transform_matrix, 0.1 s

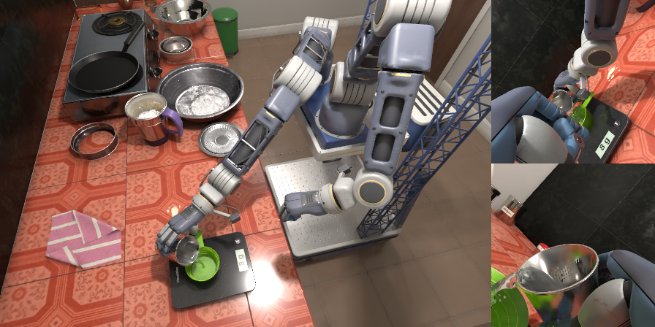R 775 438 89, 46 43 -78, 72 34 61, 55, tips 14 7 105, 17 74 105, 3 74 105, -11 73 102. L 491 455 181, 23 -6 -97, -94 25 -24, 0, tips 18 -37 67, 14 -40 105, 6 -36 62, -8 -33 56. Camera 666 758 820, -14 -59 -79, -97 22 0
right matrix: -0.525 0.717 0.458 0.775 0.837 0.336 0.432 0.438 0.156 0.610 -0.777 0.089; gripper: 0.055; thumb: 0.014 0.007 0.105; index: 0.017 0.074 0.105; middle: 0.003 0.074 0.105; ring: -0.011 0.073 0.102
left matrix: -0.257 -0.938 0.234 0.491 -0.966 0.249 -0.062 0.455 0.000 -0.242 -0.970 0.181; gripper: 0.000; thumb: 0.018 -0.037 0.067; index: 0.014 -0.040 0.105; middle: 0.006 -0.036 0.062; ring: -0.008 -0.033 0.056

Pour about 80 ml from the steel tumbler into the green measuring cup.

right matrix: -0.528 0.704 0.476 0.774 0.840 0.348 0.417 0.439 0.128 0.619 -0.775 0.089; gripper: 0.040; thumb: 0.016 0.051 0.091; index: 0.017 0.048 0.101; middle: 0.004 0.058 0.103; ring: -0.010 0.068 0.102
left matrix: -0.257 -0.938 0.234 0.491 -0.966 0.250 -0.062 0.455 0.000 -0.242 -0.970 0.180; thumb: 0.018 -0.038 0.068; index: 0.015 -0.041 0.105; middle: 0.005 -0.036 0.063
